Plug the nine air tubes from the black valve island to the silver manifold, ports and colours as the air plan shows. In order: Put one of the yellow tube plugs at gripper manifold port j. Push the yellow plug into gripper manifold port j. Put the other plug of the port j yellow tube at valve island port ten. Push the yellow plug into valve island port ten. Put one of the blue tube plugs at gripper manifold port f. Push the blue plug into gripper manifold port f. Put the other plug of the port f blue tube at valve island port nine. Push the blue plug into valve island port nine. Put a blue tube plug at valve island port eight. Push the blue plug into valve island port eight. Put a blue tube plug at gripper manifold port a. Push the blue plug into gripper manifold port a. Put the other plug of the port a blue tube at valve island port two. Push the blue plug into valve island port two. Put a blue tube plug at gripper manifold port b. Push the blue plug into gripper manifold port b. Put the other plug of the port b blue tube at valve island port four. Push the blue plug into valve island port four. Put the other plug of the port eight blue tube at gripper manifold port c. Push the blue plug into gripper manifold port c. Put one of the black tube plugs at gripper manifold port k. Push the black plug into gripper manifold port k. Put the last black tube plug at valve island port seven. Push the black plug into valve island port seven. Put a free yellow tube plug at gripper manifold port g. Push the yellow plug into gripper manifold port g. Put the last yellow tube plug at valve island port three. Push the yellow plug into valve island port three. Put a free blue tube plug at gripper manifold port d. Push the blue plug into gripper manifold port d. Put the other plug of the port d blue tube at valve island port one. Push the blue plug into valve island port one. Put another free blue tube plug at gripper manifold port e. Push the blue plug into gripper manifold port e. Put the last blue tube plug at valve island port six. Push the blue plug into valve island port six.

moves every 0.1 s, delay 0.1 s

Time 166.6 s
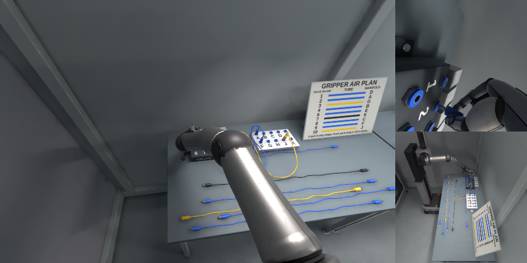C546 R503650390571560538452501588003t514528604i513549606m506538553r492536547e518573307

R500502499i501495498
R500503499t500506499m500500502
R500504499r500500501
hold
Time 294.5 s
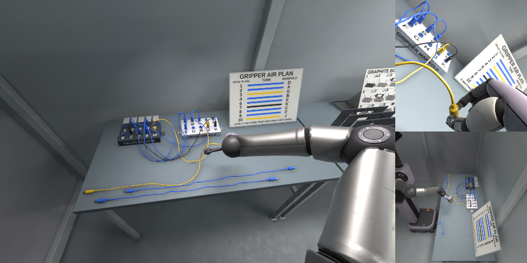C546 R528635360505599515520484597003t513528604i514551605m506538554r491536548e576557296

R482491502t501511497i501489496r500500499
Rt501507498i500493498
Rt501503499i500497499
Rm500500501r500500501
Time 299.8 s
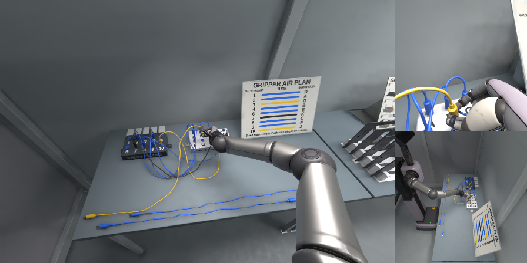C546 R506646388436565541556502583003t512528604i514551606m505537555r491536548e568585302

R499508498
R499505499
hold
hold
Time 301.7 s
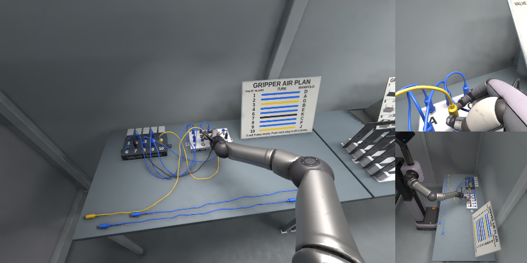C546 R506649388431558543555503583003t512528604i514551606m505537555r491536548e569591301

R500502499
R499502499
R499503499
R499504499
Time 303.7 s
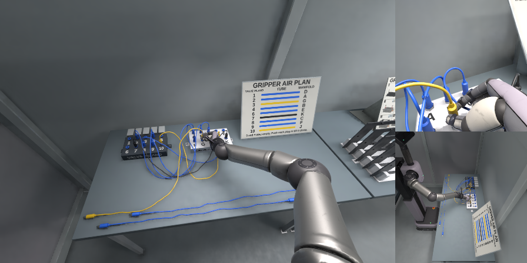C546 R506652388431558544555503583001t513529604i514549605m505537553r491536547e568593301

hold
hold
R499502499
R499501499499500499500t501516494i502484494m500500502r500500501
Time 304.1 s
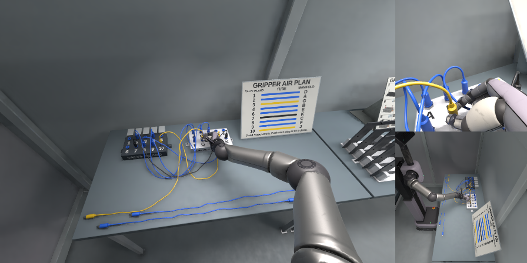C546 R506653388431558544555503583001t514529604i514549605m505537553r491536547e568593301

R498498500496500494500t500504498i500496498m500500504r500499504
R497495501493500489500t499496500i499504500m500499508
R497492501490500484500t499495500i498505500m500499507r501498506
R497490502489500481500t499495500i498505500m500500505r500499505
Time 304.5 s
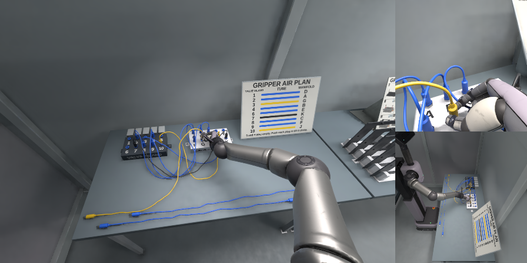C546 R506652388434563541555503583004t513527604i514552605m505536559r491535551e567591302

R497488501488499480500m500500502
R497488501488499479500t500499500i499501500m500500501r500500502e475468512
R497488501488500479500i500499500m500500501
R497489501488500479500i500499500
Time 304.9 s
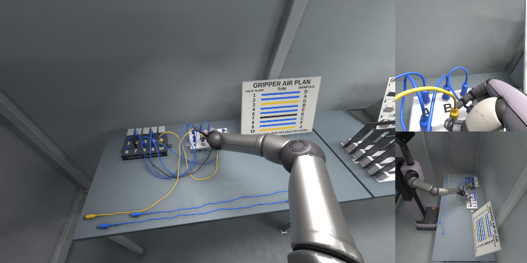C546 R506650388451582531556502583010t513523604i513555605m505536562r492534555e559578307

R496490501488500480500
R496490501489500481500
R497492500491500486500
hold
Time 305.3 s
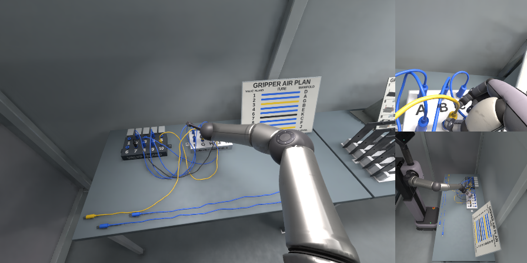C546 R506648389467592522556500583009t513524604i513555605m505536562r492534556e552574308

hold
hold
hold
hold
Rt500504500i500496500
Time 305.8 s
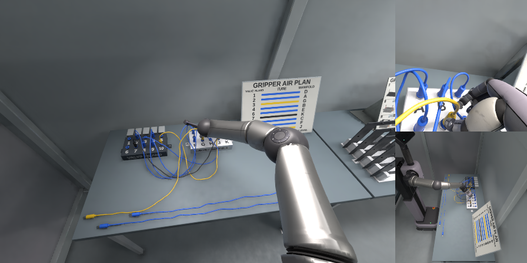C546 R505647389471594519556501583009t513524604i513555605m505536562r492534556e549573309

Rt500505500i500495500
R498499499
Rt500504500i501496500
Rt500502499i500497499
Rt500507498i501493498m500500498r500500498
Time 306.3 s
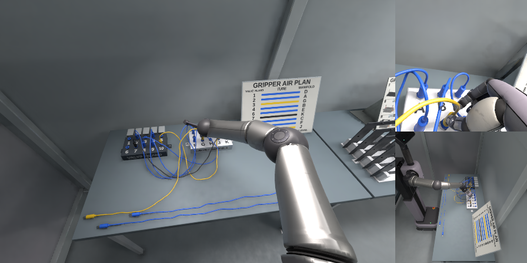C546 R505647389471594519556501583001t513529604i513549605m505536562r492534556e549573309

Rt500501500i500498500m500501500r499500500
Rt500505499i501495499m500500499r500500499
Rt501508497i502492497m500500497r500500498
Rt501510497i502491496m500500497
Rt501510497i501490496r500500498
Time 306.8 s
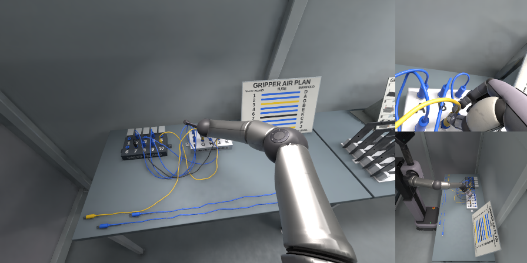C546 R505647389471594519556501583000t513531604i514546605m505537561r491534554e549573309

Rm500500497r500500498
R500500499r500500498
R500502499r500500498
R500504499m500500497r500500498
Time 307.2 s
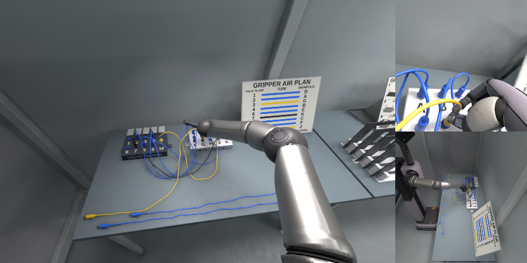C546 R505647389471594519556501583000t513532604i514545605m505537557r492534551e549573309

R499510499r500500498
R499516499i502491497r500501498
R498519499t501509497i502492497m500500498r500501498
R498520499m500501498
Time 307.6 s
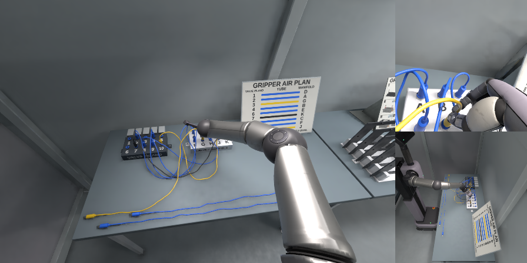C546 R505648390471594520556500583000t513532604i514546605m505537555r492534549e548574310

R498518499499499499500t499507498r500501499
R499513500r500501499
R500509499t499508497i500491497
R500506499t499509497r500501499
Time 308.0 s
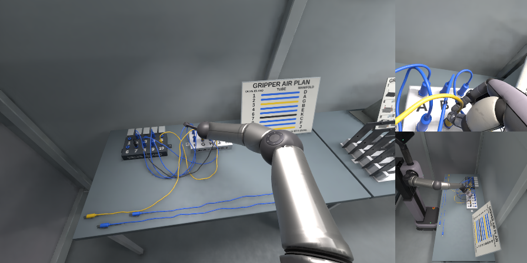C546 R505650390471594520556499583000t515533604i515545605m505538553r492535548e548575310

R500505499
Rt500508497
Rt500507498i501493497
Rt500505499i501495498
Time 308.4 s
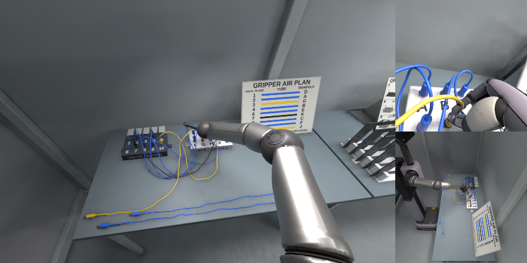C546 R505649390472594519555500583000t514532604i514545605m505538553r491536547e548575310

Rt500504499i501496499m500500501r500500501
Rm500499502r500499502
Rt499503499i500496499m500500502
R500503499t499501499i500500499m500499502r500499503
R501500498t499495500i499506500m500498504r500499504
R502491497t499492500i499510500m500498505r500499505
R504479496t499491501i499510501m500500506r500499505
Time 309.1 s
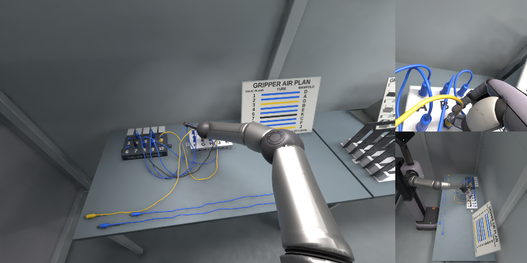C546 R505649389472594519555500583000t514531604i514546605m505537556r492535550e548574310

R506463495501498502500t499493501i499508501
R507452492501495504500t499497500i499503500m500501503
R504450481502490506500t500499500r500500501
R498455467502487508500i500499500e544472482
